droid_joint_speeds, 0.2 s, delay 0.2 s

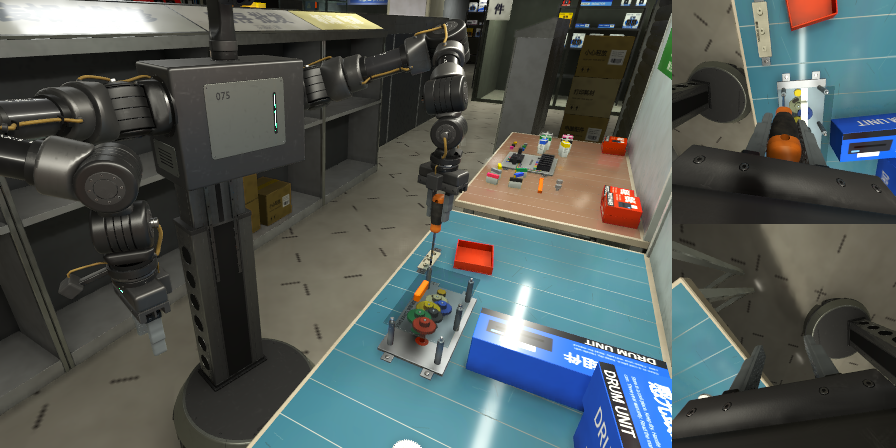R joints 108 61 -120 128 -73 -2 -116, 391 -390 181, 0 0 -100, -100 0 0, 55. L joints 115 35 -125 109 -65 13 -112, 508 286 234, 0 1 -100, 100 -3 0, 33. Torso joints 802. Base. Camera 977 -538 661, -63 63 -45, 70 71 2

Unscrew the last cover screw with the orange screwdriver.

[0.00, -0.01, 0.00, -0.01, 0.00, 0.00, 0.01, 0.50, -0.08, 0.02, 0.07, -0.03, -0.06, -0.04, 0.59, 0.99, 0.000, 0.000, 0.000, 0.00]
